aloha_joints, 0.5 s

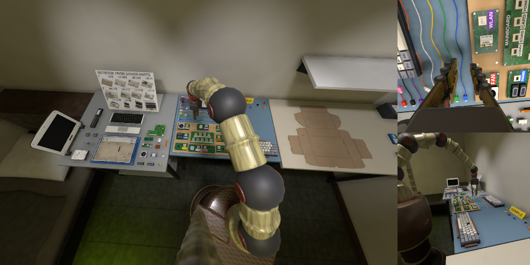R joints -46 38 29 65 0 49 116, 516 503 79, -1 -1 -100, -94 -34 1, 26. Torso joints 245. Base. Camera 34 227 915, 40 20 -90, 46 -89 0
[-0.804, 0.659, 0.501, 1.134, -0.005, 0.854, 2.032, 0.20, 0.245, 0.000, 0.000, 0.000]

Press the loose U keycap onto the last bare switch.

[-0.869, 0.893, 0.380, 0.888, 0.004, 0.977, 2.112, 0.20, 0.245, 0.000, 0.000, 0.000]
